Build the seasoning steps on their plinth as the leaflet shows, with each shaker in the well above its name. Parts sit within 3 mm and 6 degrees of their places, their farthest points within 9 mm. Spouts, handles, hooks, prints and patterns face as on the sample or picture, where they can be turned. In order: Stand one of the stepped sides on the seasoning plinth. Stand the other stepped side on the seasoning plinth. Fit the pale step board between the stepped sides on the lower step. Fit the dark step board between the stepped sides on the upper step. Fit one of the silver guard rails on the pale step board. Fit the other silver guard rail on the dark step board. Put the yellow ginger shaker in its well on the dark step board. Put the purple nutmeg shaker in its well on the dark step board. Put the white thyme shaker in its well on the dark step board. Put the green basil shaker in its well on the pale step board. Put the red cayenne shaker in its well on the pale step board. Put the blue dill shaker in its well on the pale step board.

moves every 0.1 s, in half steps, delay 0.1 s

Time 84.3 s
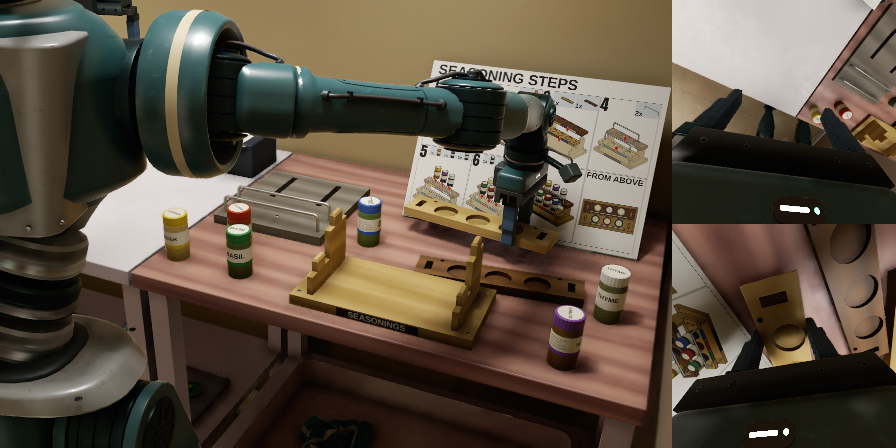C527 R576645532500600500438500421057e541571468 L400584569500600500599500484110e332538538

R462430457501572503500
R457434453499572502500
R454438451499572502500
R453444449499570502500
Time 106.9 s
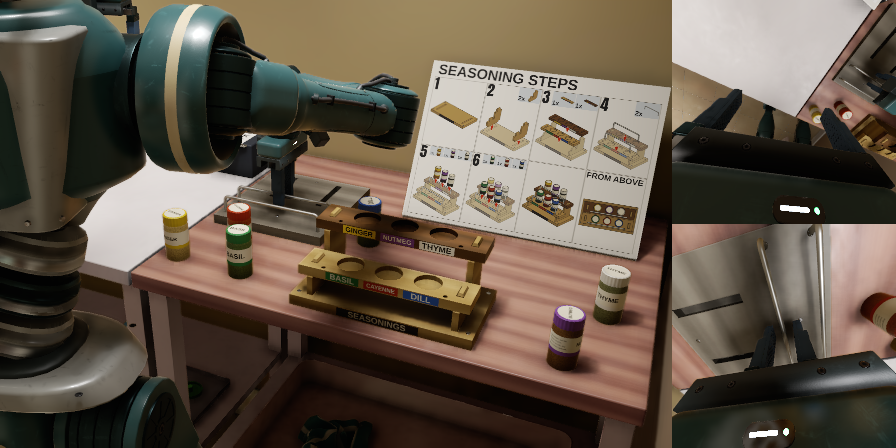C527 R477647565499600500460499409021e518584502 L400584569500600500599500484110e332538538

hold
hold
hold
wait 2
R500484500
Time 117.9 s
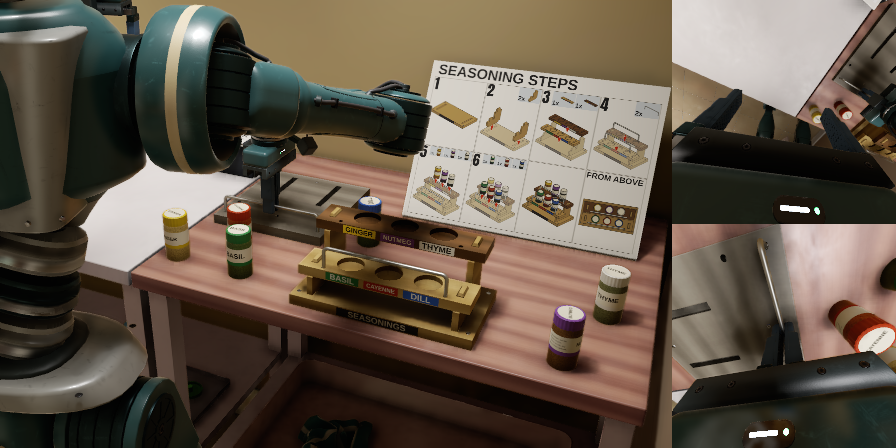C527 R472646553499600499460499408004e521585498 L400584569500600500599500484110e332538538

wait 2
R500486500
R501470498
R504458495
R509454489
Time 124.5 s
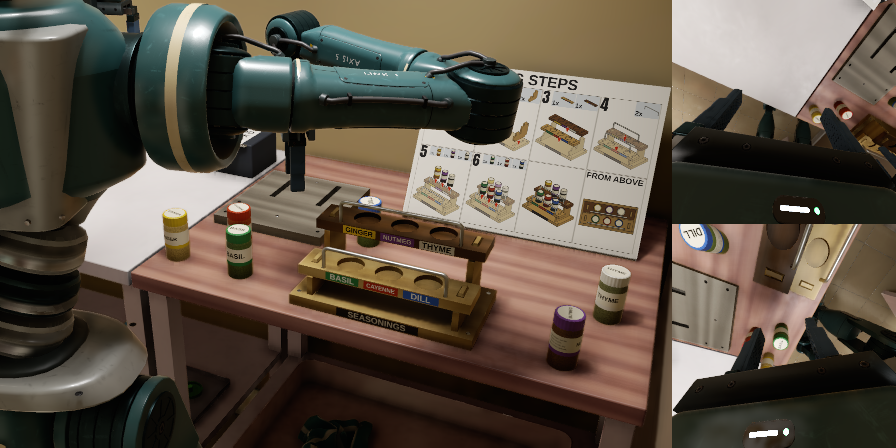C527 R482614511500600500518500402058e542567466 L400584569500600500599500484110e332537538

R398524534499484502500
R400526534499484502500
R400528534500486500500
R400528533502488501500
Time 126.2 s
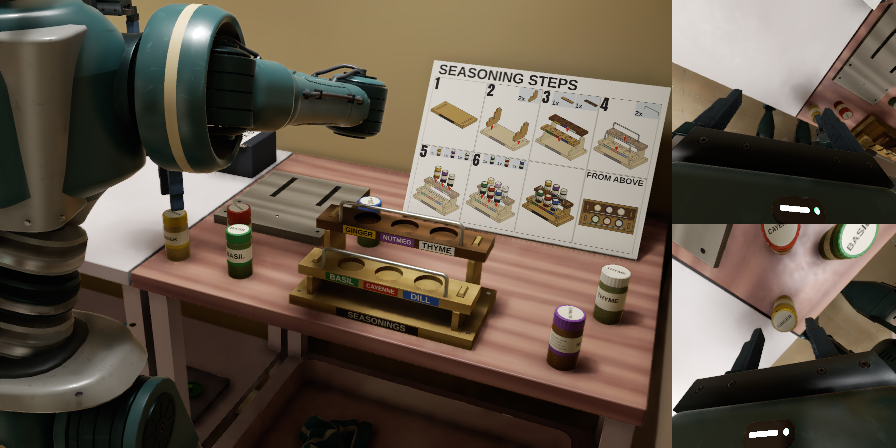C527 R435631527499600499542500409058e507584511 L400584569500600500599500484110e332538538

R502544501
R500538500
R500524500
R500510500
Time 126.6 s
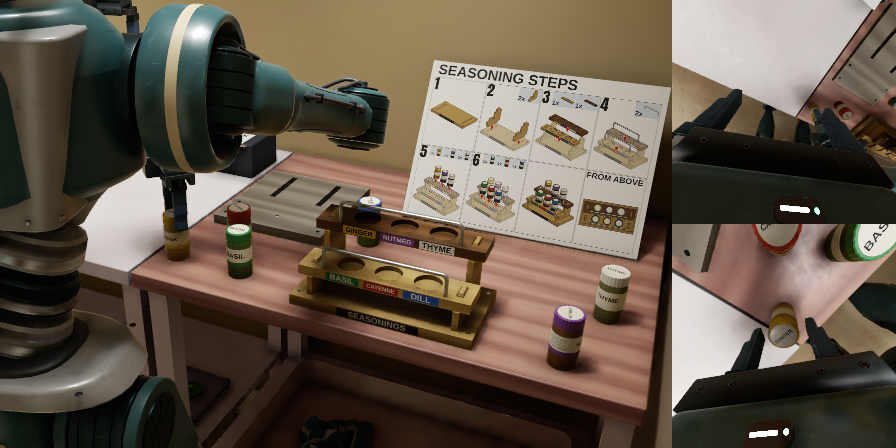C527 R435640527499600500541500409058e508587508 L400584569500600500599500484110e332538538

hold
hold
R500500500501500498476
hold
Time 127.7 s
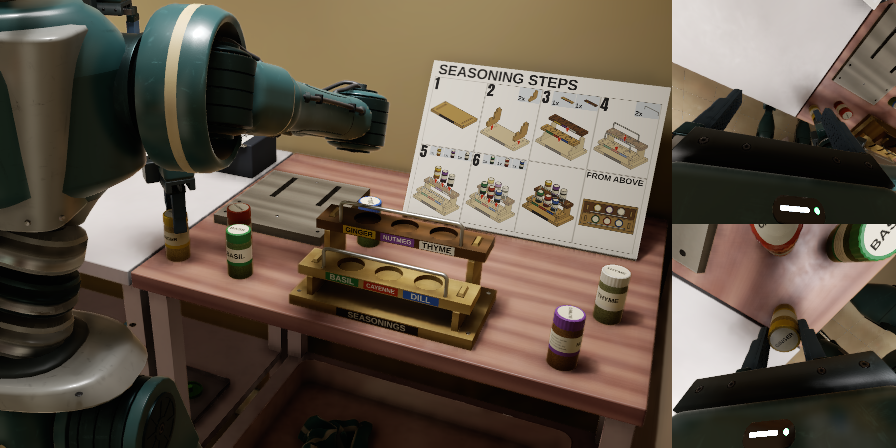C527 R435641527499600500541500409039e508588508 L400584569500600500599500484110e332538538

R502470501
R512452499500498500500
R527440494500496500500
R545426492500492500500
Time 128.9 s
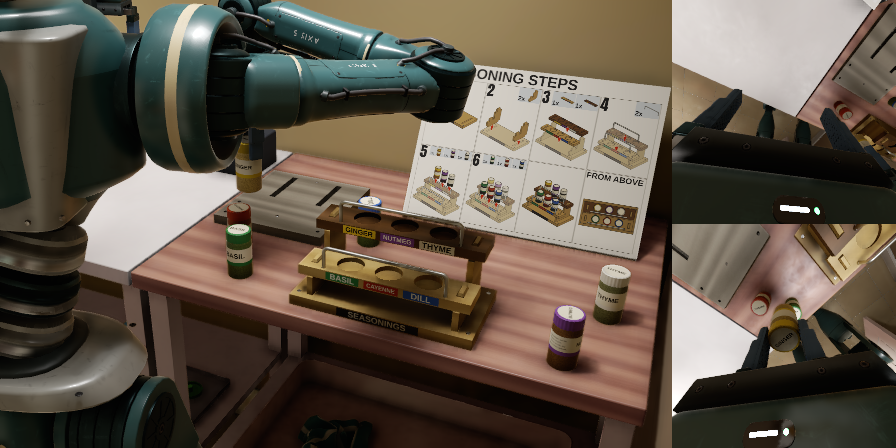C527 R470605520499600500552500415039e533568488 L400584569500600500599500484110e332538538

R604470476500494500500
R608478473500494500500
R611486472500494500500
R608496473498494499500
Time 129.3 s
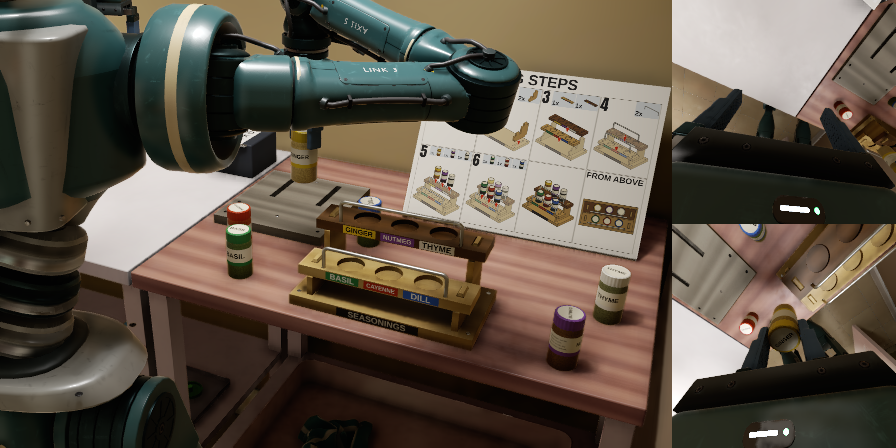C527 R492600514499600500556500417039e542564466 L400584569500600500599500484110e332538538

R603504473
R586510479501496498500
R562514484
R533512490
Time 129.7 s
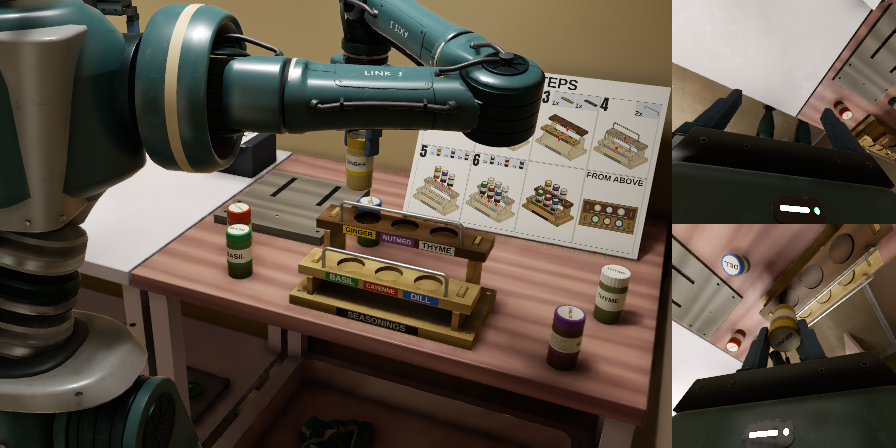C527 R511601509499600500558500419039e544560445 L400584569500600500599500484110e332538538

R512508497
R502506501
hold
hold
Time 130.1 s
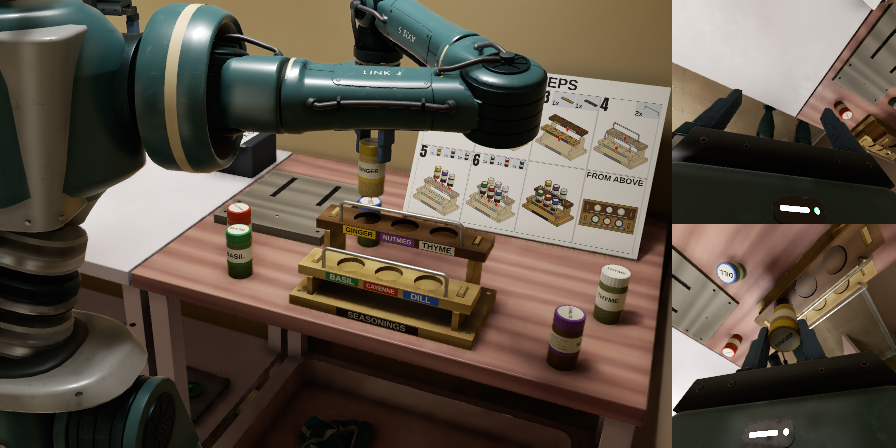C527 R514602509499600499559500419039e544559441 L400584569500600500599500484110e332538538

hold
R496512500499500497500
R493524501
R496538500
R498544499
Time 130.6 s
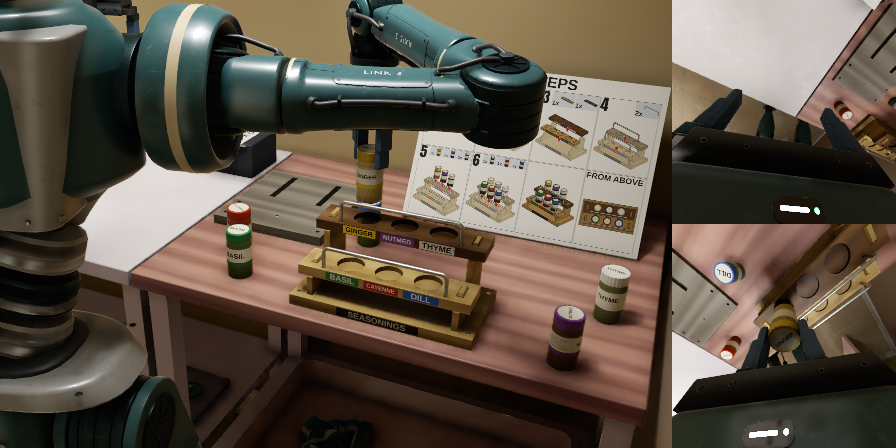C527 R513606509500600499559499419039e544559442 L400584569500600500599500484110e332538538

R500540500
R500532500
R500524500
R501518498501500498500
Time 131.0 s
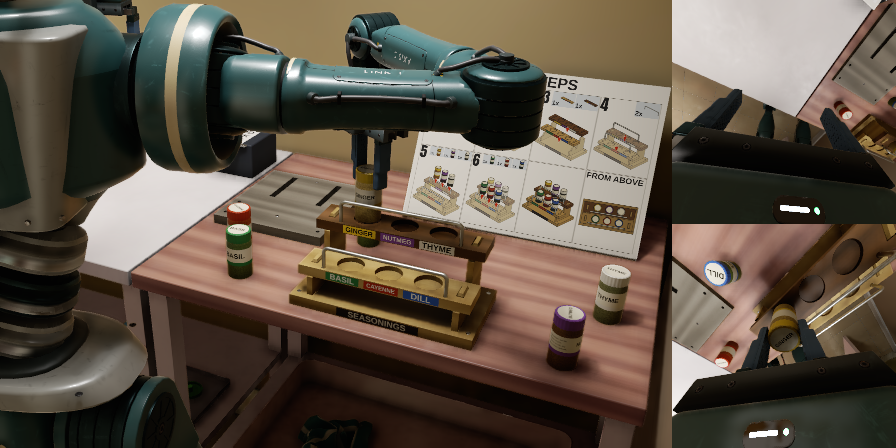C527 R513614509500600499559499419039e544560441 L400584569500600500599500484110e332538538

R500510500
hold
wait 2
R500502500500500500510
R500496500
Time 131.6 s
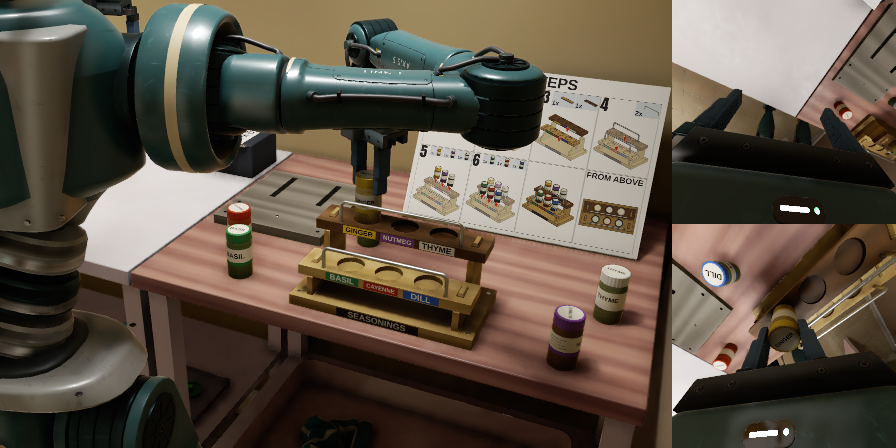C527 R513615509501600500559499419039e544560441 L400584569500600500599500484110e332538538

R500484500
R500466500500502500500
R503454497500514500500
R513450490500530500509
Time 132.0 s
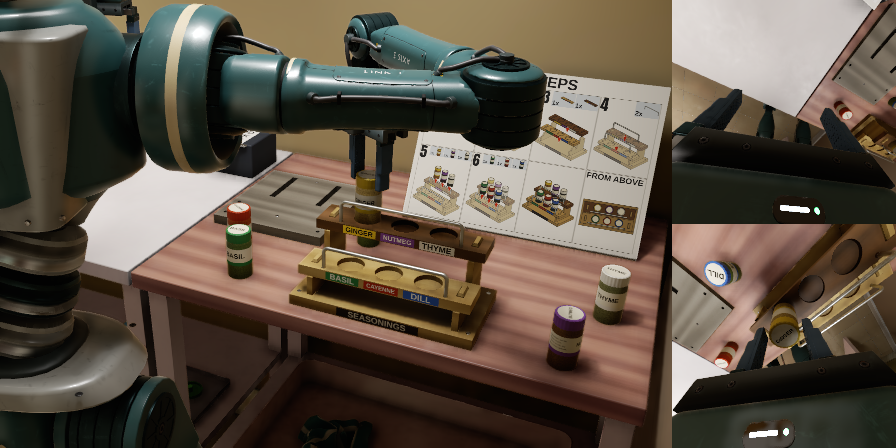C527 R513612509501600500558499419049e544560441 L400584569500600500599500484110e332538538

R538458469500548500500
R560468448500560500500e489482421
R577486434500564500500
R586502429502564501500
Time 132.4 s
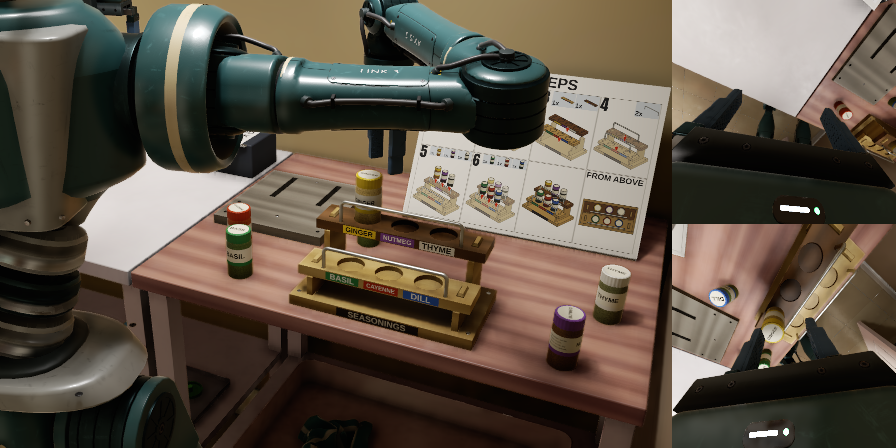C527 R520603503501600499531499405058e542557432 L400584569500600500599500484110e332538538

R589516428500564500500
R588522429500564500500
R587530431500564500500e466488437
R586536433500564500500
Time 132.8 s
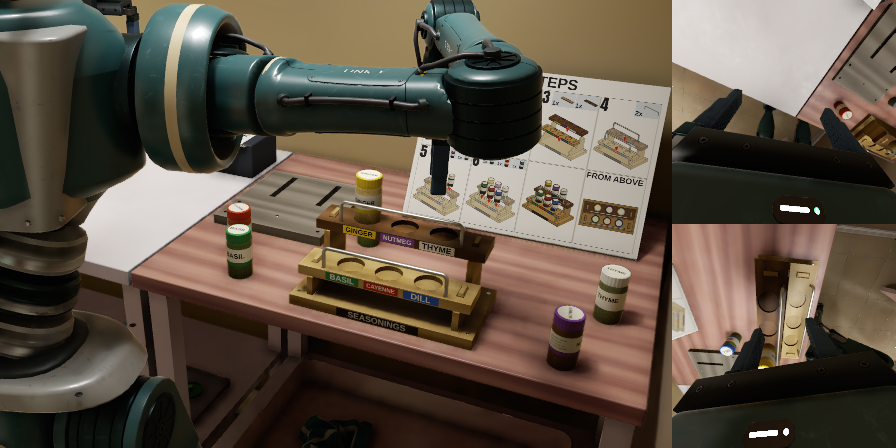C527 R538605488500600500484500401058e535552414 L400584569500600500599500484110e332538538

R584540432500564500500
R584542432499566497500
R583544436499566497500
R582546438500566500500e493502490
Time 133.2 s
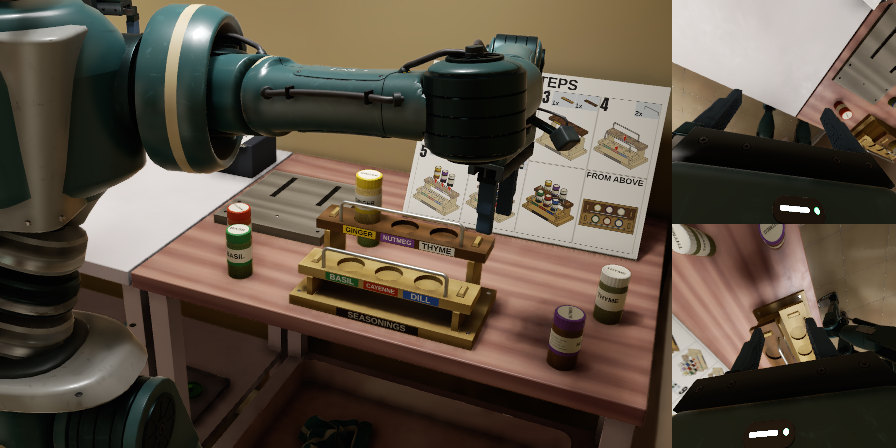C527 R555613474500600500441500419058e529549405 L400584569500600500599500484110e332538538

R580550437500566500500e495508491
R575550439501564498500
R560544452499554497500
R543536467499540497500
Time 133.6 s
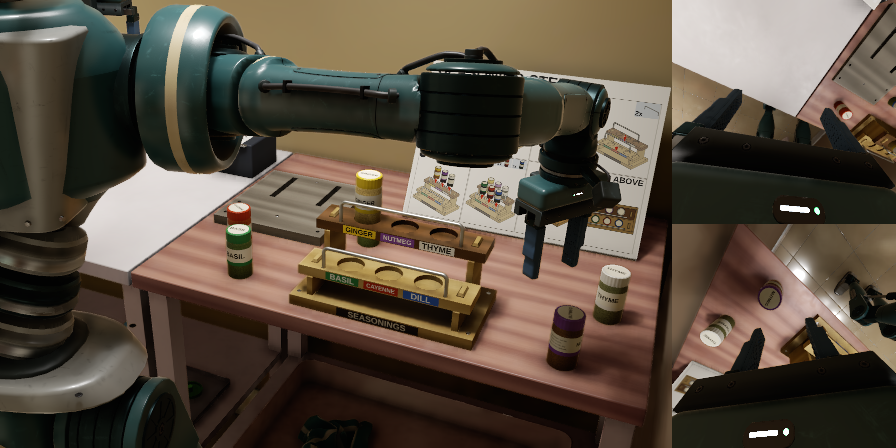C527 R572624461500600500410500456058e528550403 L400584569500600500599500484110e332538538

R522524484500524500500
R509510495
R502502501
hold
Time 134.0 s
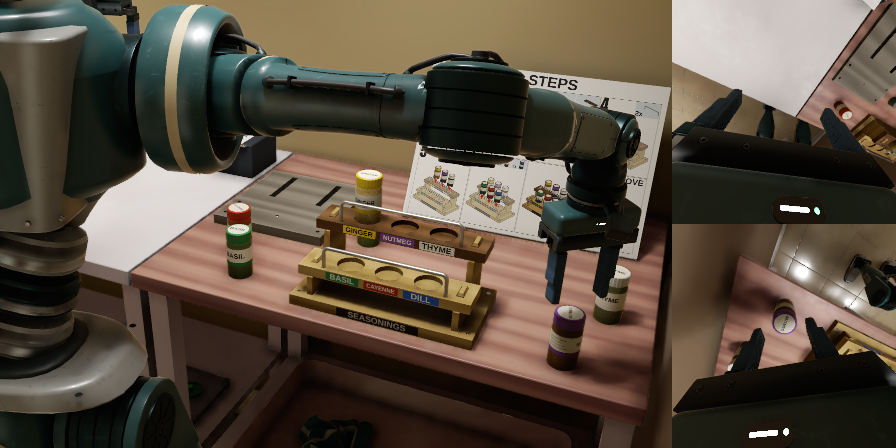C527 R578629457499600500403500475058e530551405 L400584569500600500599500484110e332538538

hold
R498514504500502500500
R497528507
R497538507
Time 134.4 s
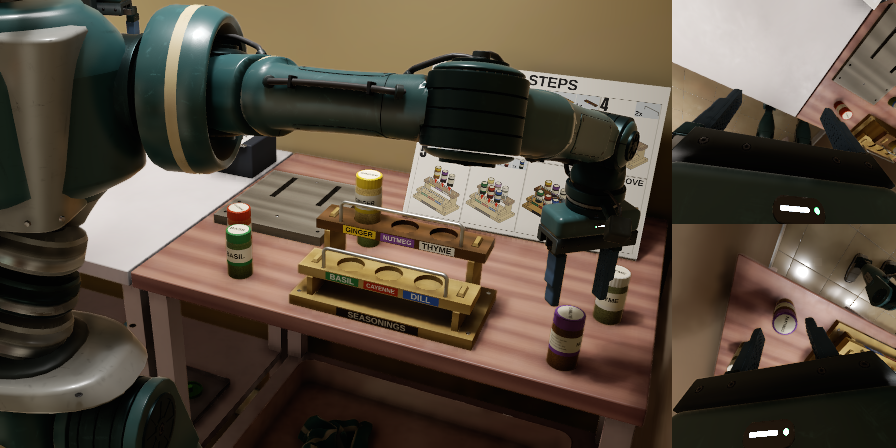C527 R578631457500600500403500476058e530551405 L400584569500600500599500484110e332538538

R498542504
R499542502e506514507
R501538503
R502526501
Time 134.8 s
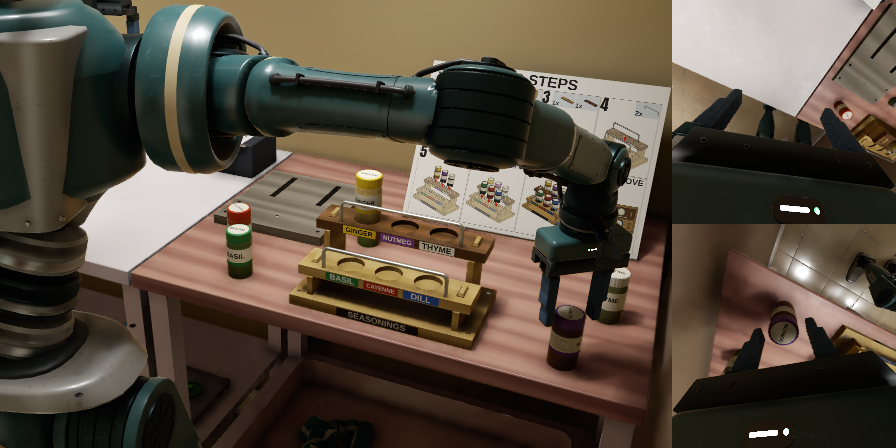C527 R577639458500600500403500476058e532553408 L400584569500600500599500484110e332538538

R500512500
hold
hold
R500500500502500501476
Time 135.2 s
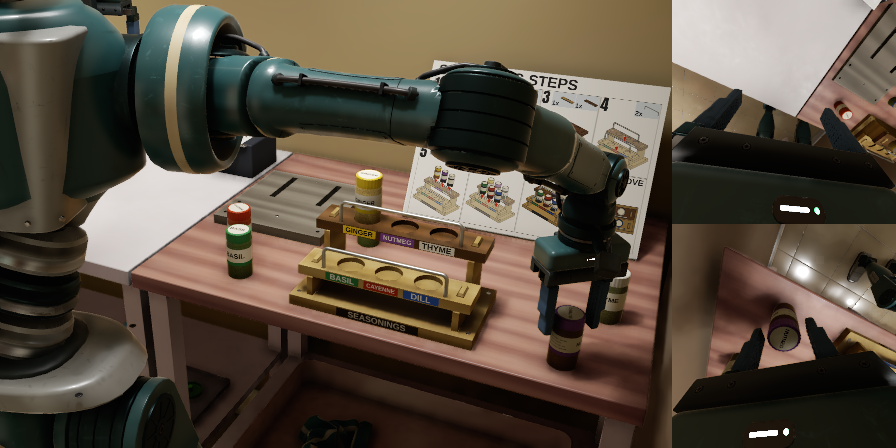C527 R577642458500600500403500476058e532554409 L400584569500600500599500484110e332538538

hold
hold
hold
hold
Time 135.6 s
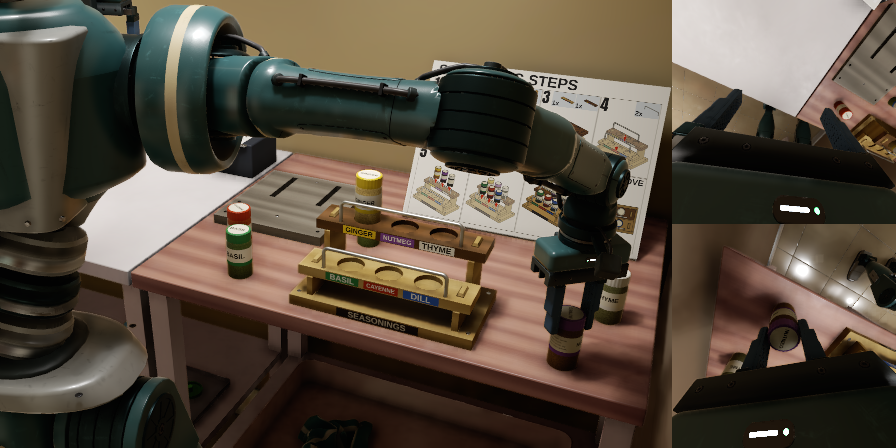C527 R577642458499600501403499476039e532554408 L400584569500600500599500484110e332538538

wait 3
R500484500
R497464501500506500500
R490438509500526500500
R477416518500548500500
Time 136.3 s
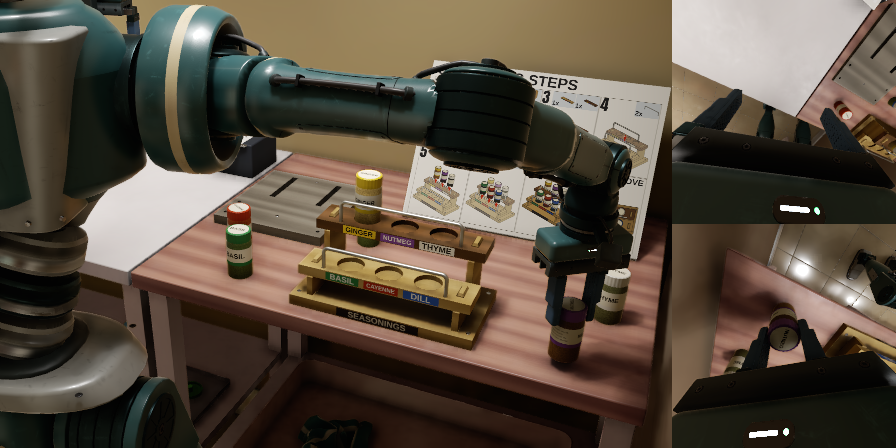C527 R577637458499600501402499479039e532553407 L400584569500600500599500484110e332538538

R464406528500564500500e483478479
R453406538500568500500e487482485
R445412546500568500500e492488492
R441420550499568502500
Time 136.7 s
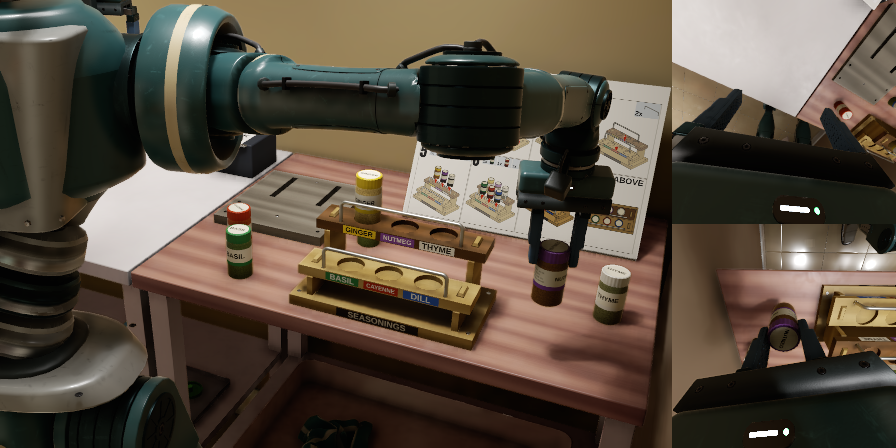C527 R569618465500600501403500523039e528548404 L400584569500600500599500484110e332538538

R435428559501568503500
R429436563501566503500
R425448567502564501500
R420460572502562501500
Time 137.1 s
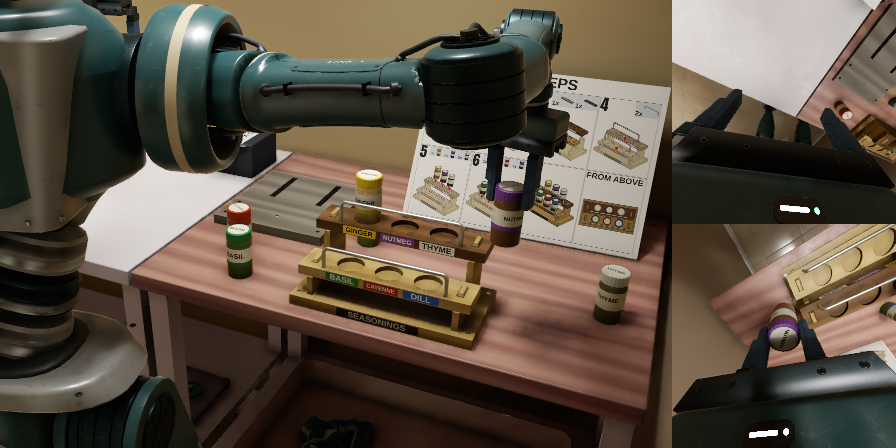C527 R555603476500600500424500566039e529546406 L400584569500600500599500484110e332538538

R419474576499560502500e533514549
R418484577499558502500e538524563
R418496577501556503500
R419508574501552503500
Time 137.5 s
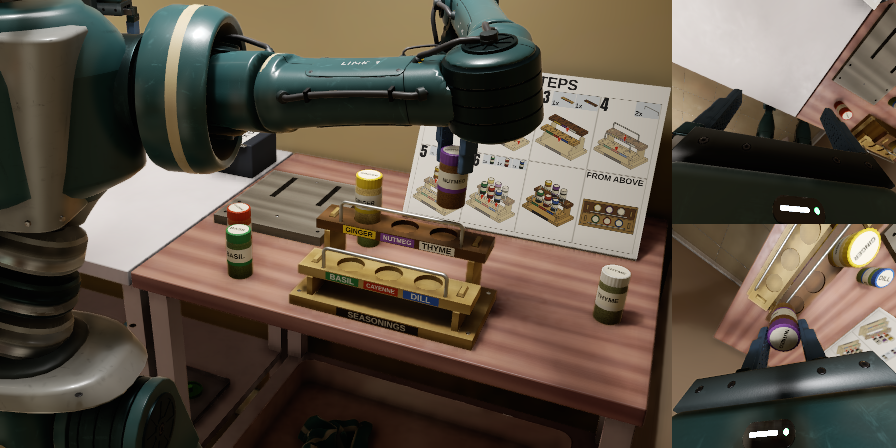C527 R539598492501600500458500591039e536548416 L400584569500600500599500484110e332538538

R436516561501546503500
R457520544500538500500
R478514521500524500500
R490508507500512500500
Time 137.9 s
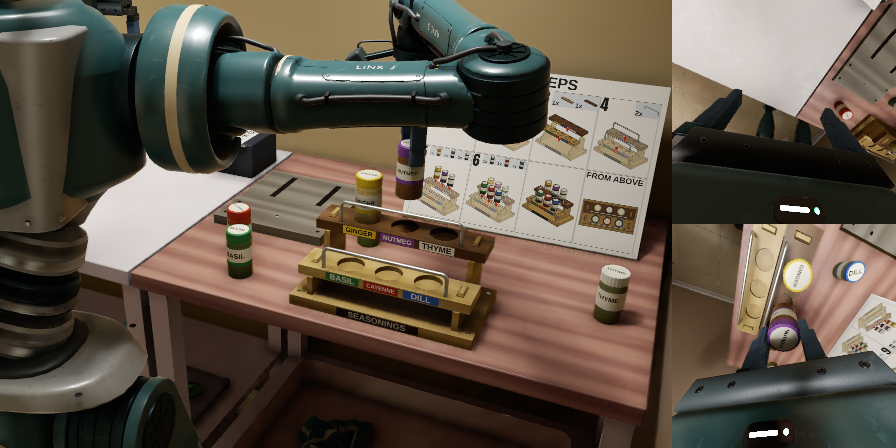C527 R527601503500600500487500599039e541554430 L400584569500600500599500484110e332538538

R500504500
R500504500
hold
hold
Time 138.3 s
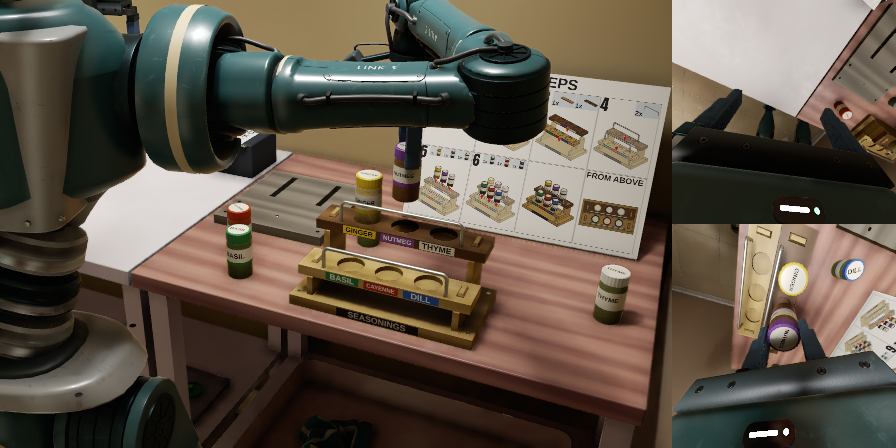C527 R526602504500600500490500599039e542554431 L400584569500600500599500484110e332538538

hold
R502512496500498500500
R505524493
R505538493
R502544495
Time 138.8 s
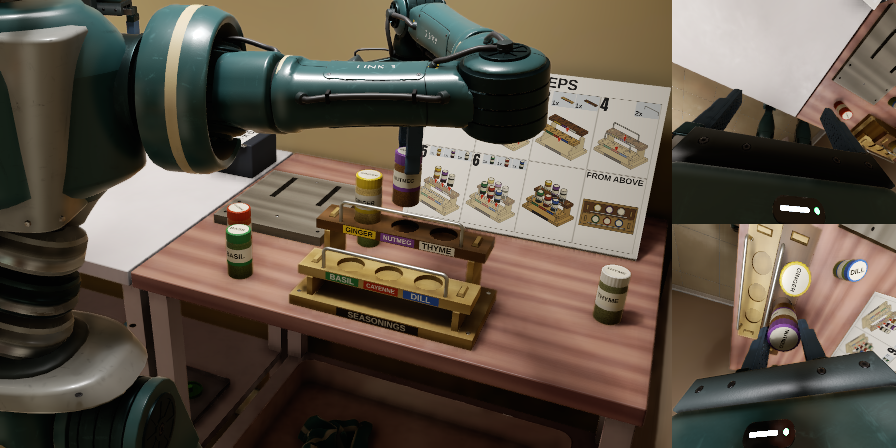C527 R527605503500600500489500599039e541554430 L400584569500600500599500484110e332538538

R501540498
R500532500
R500526500
R500520500498500499500
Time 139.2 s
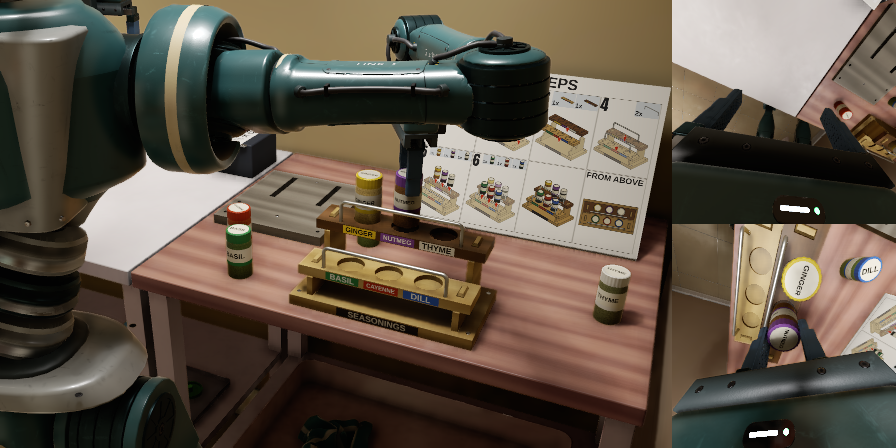C527 R527613503500600500489500599039e541553429 L400584569500600500599500484110e332538538

R500510500
hold
hold
R501502498500500500510
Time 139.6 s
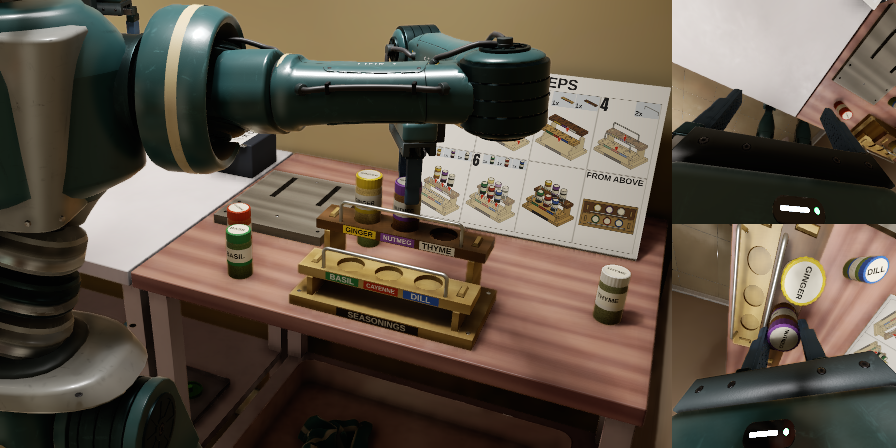C527 R527615503500600499489501599039e541553430 L400584569500600500599500484110e332538538

hold
R500500500
hold
R499490502
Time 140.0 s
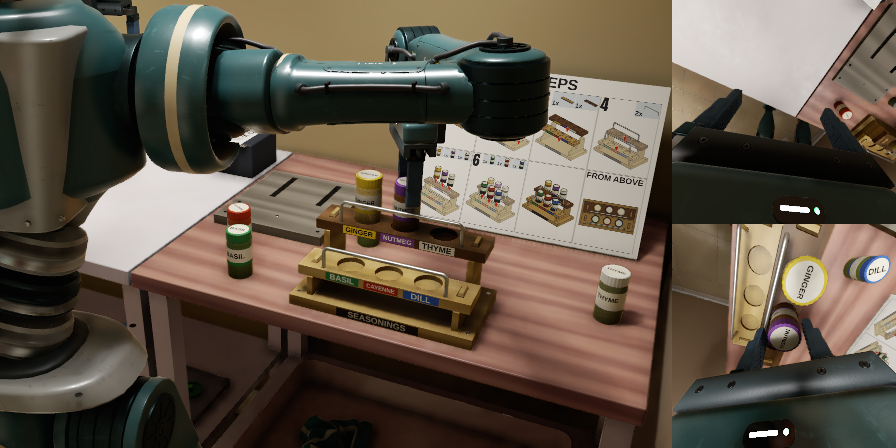C527 R527616502500600499489501599049e541553430 L400584569500600500599500484110e332538538

R500476500
R504460500500490500500
R510450498500476500500
R529448493500460500509
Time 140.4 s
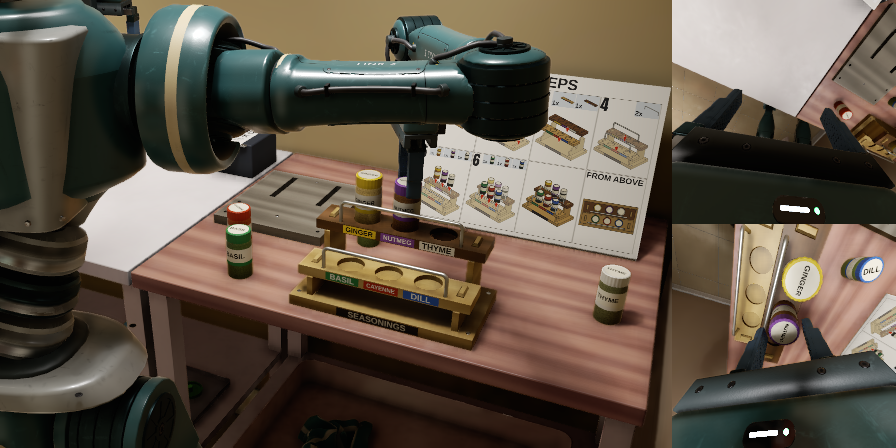C527 R527611502500600499486501599049e541553429 L400584569500600500599500484110e332538538

R557450486499446502500
R583460480499438502500e493494477
R598472475500436500500e493496477
R605488474501438498500e494496484
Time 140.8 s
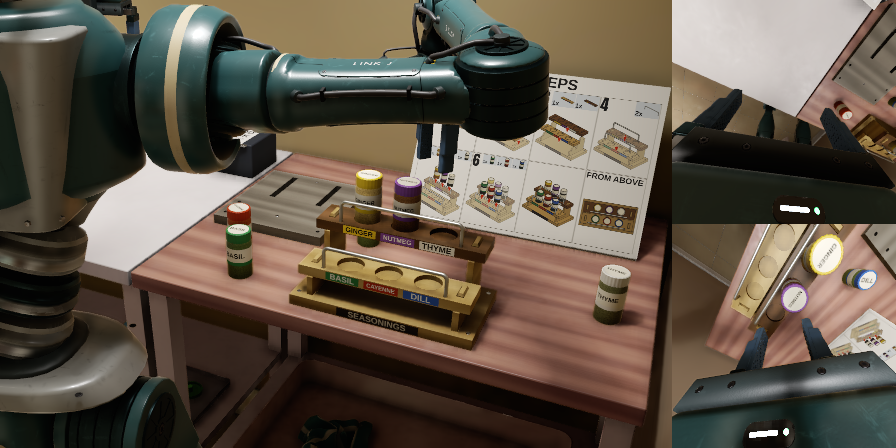C527 R538601500500600499453501588049e540552426 L400584569500600500599500484110e332538538

R608500473501438498500
R610514474498438499500
R608526473498436499500
R604540476498436499500
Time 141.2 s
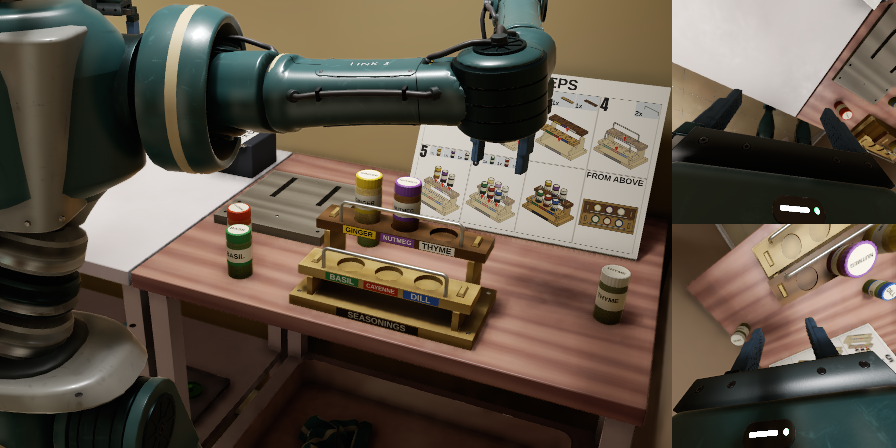C527 R560600495500600499420500559058e539551423 L400584569500600500599500484110e332538538

R602550477501436498500
R597558477501434498500
R595564478499434497500
R589570480498434499500
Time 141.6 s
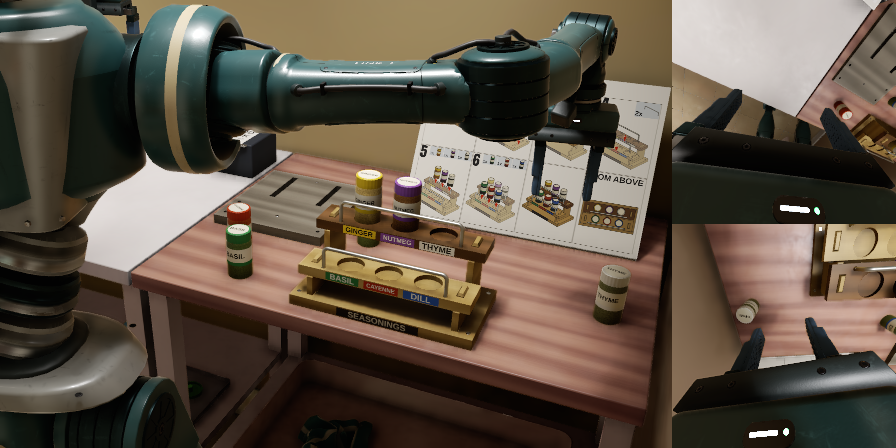C527 R581609489500600500402500518058e541552427 L400584569500600500599500484110e332538538

R582574483500434500500
R567568486501438498500
R550556491501448498500
R528538495499464497500
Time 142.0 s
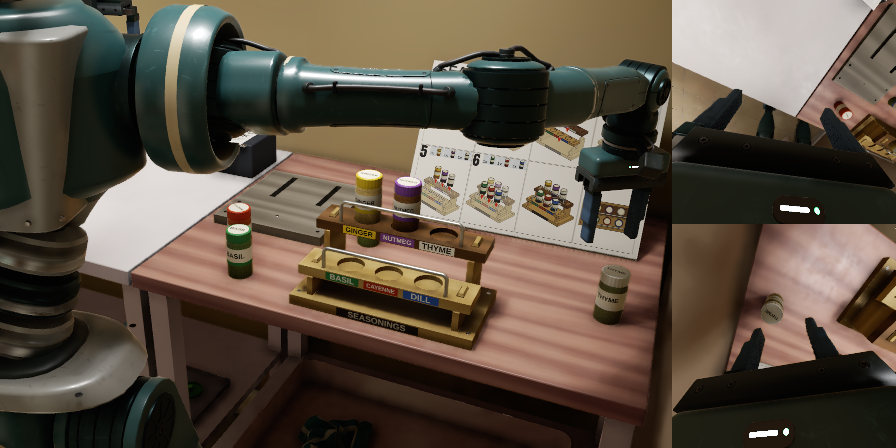C527 R598624486499600499404499472058e543558437 L400584569500600500599500484110e332538538

R512520499498482499500
hold
hold
hold
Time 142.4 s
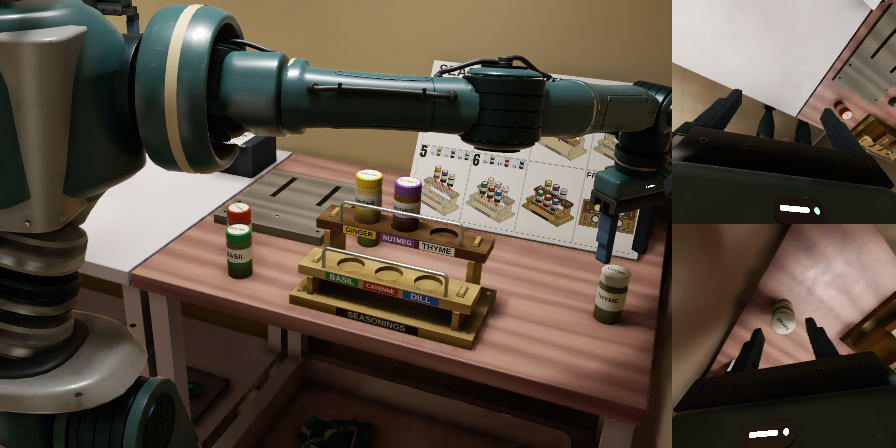C527 R602629485500600499410499457058e544561441 L400584569500600500599500484110e332538538

R501514503503506499500
R502528505503510499500
R500540504502510501500
R500544504502508501500
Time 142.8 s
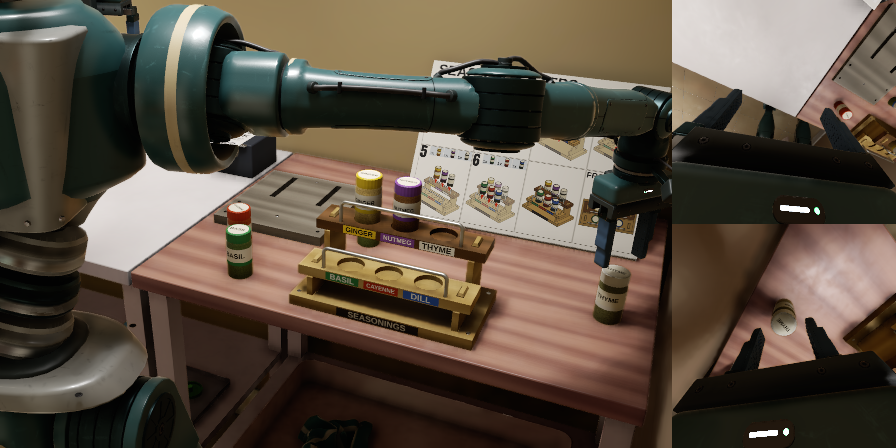C527 R602631485500600500408500460058e544561441 L400584569500600500599500484110e332538538

R499544502
R500538500
R499524502
R499510502
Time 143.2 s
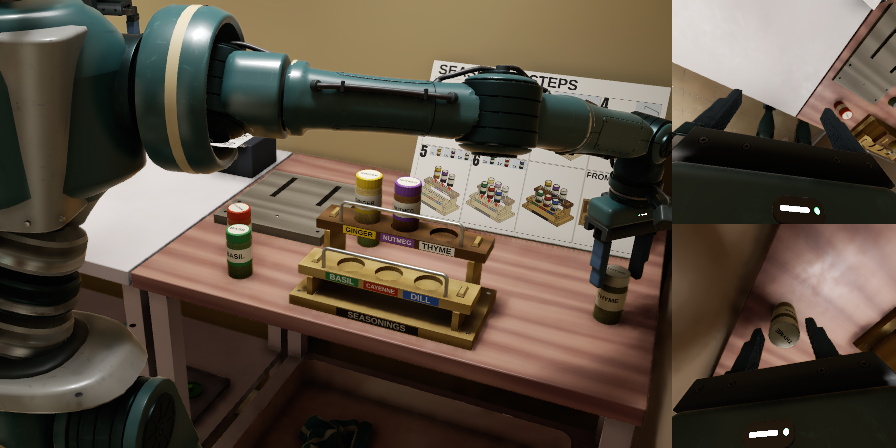C527 R602640486500600501407500463058e544564444 L400584569500600500599500484110e332538538

hold
hold
R501500498500500500476
hold
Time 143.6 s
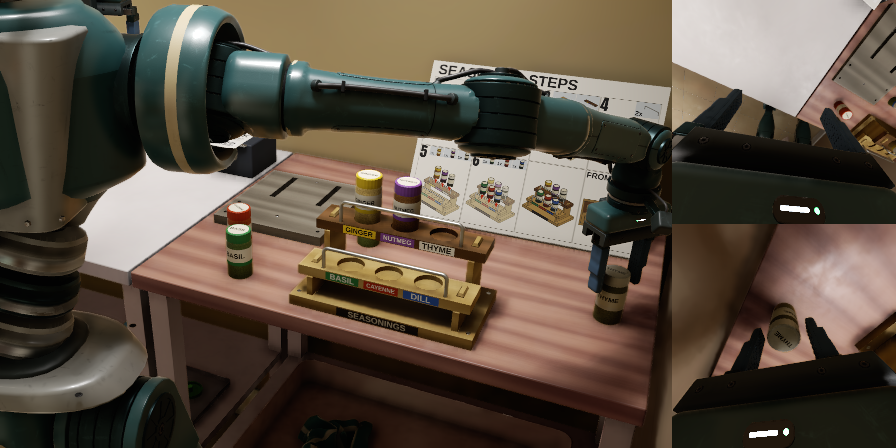C527 R602642486500600501407500463057e544565444 L400584569500600500599500484110e332538538

hold
hold
hold
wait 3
R500484500
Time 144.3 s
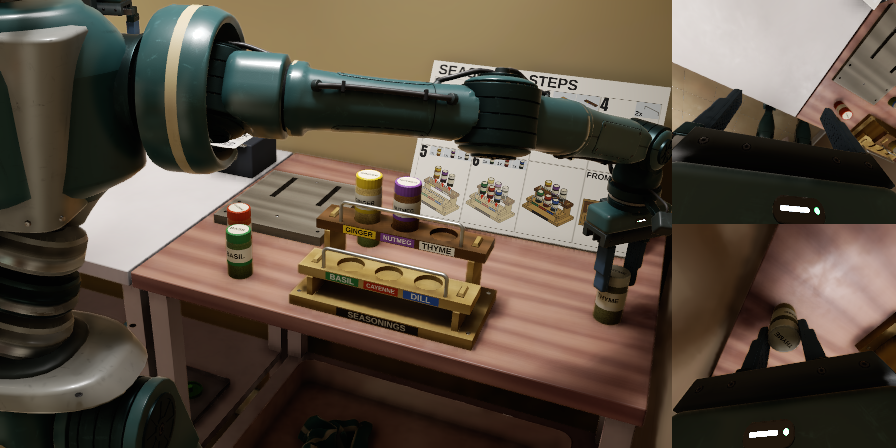C527 R602642486500600501407500463039e544565444 L400584569500600500599500484110e332538538

R499464502
R487440505
R473424512
R454412515
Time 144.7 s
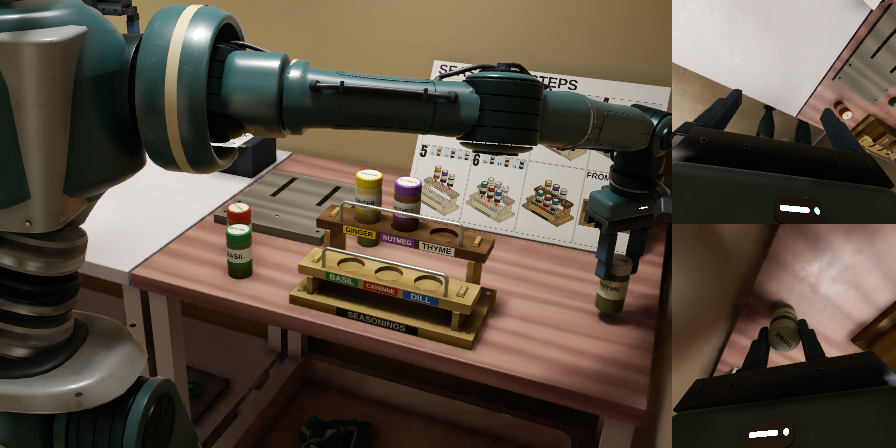C527 R601635486500600501407500463039e544562442 L400584569500600500599500484110e332538538

R437412518499498502500
R421418520499496502500e490476452
R411428520499494502500
R402438520501492503500
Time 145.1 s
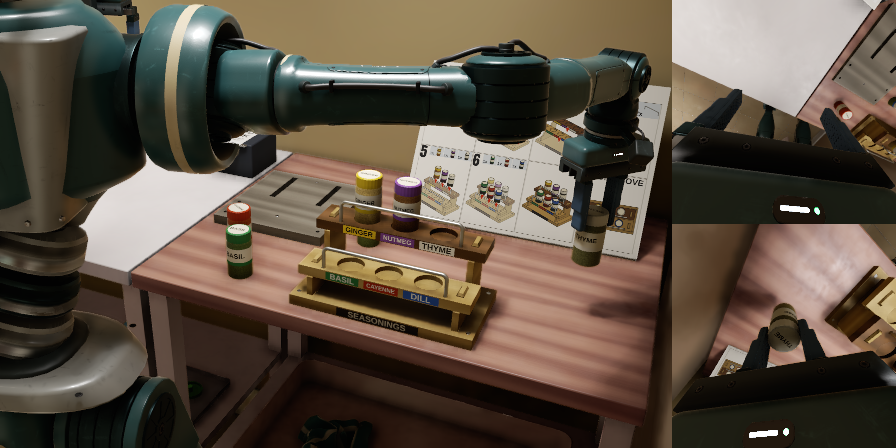C527 R589617490500600500408500462039e542555432 L400584569500600500599500484110e332538538

R395448519501490503500
R391458520501488503500
R389464519499486502500
R386472520499486502500
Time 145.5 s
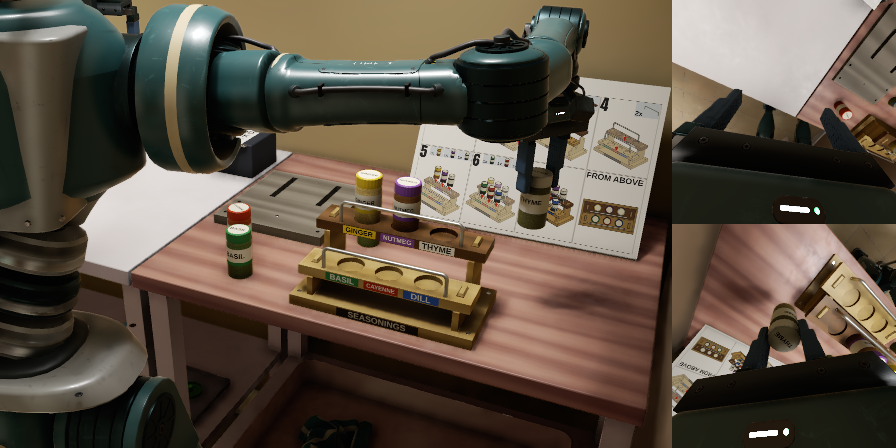C527 R568606493500600501410500456039e539551424 L400584569500600500599500484110e332538538

R389478519501484503500e499504497
R406488515501482503500
R427498512501482503500
R457504507499488502500
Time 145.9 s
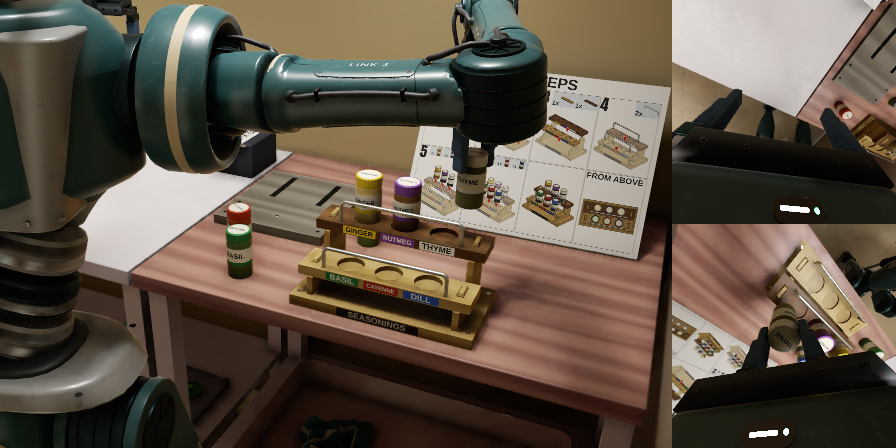C527 R546601497500600501416501446039e539551422 L400584569500600500599500484110e332538538

R482506505499494502500
R497506503
R500504500
hold
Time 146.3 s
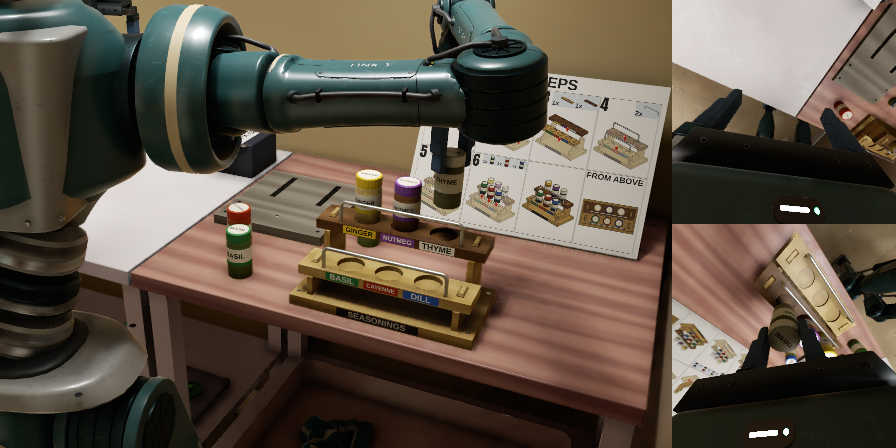C527 R541602498499600500419500441039e539551423 L400584569500600500599500484110e332538538

hold
hold
R499512497
R499526493501498498500
R497538492
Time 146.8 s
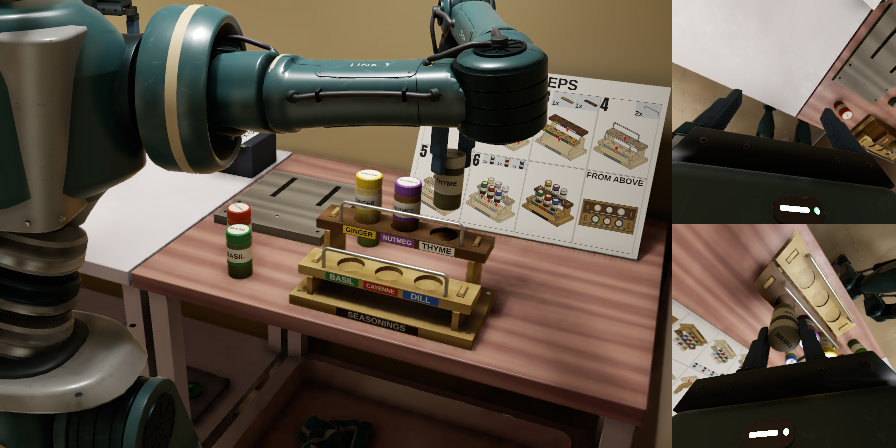C527 R541603497499600500419500441039e539551423 L400584569500600500599500484110e332538538

R497544497
R499542497
R500534500
R500526500
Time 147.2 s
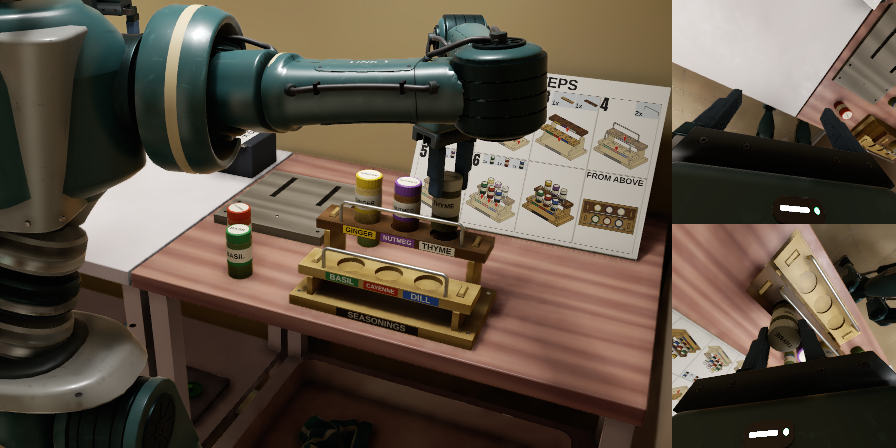C527 R540611496500600500420500440039e538550422 L400584569500600500599500484110e332538538

R500520500
R500510500
hold
R500502500
